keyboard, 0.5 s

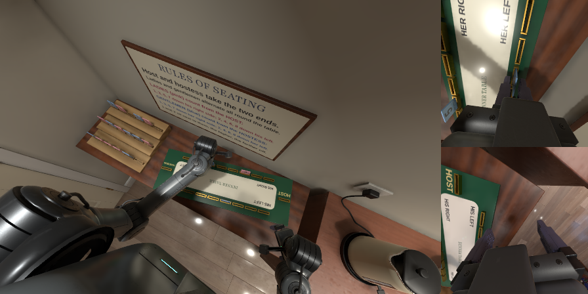R 221 737 -92, 0 100 0, 23 0 -97, 94. L -52 805 242, 0 100 0, 26 0 97, 20. Base. Camera 1672, 0 93 37, 100 0 0

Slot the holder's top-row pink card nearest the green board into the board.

L> a43 r62 w27 e1
